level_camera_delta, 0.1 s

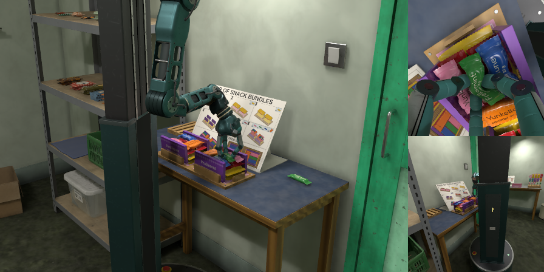R 95 642 1542, 0 100 0, -95 0 31, 18, tips 0 -17 152, 14 8 152, -16 9 151. Base. Camera 730, 0 34 94, 100 -1 0

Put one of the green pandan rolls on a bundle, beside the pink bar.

R500500500500500500499t500500500i500499500m501500500 B500500500
